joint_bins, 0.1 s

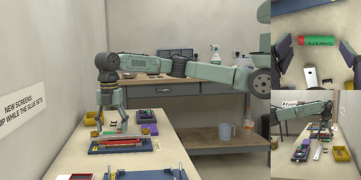R joints 37 97 -84 86 97 -97 -35, 789 65 29, 0 0 -100, 100 -8 0, 82. Torso joints 608. Base. Camera 596 900 314, 12 -98 -17, -99 -11 -4

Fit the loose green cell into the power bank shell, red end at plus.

128 128 128 128 128 128 128 115 128 128 128 128
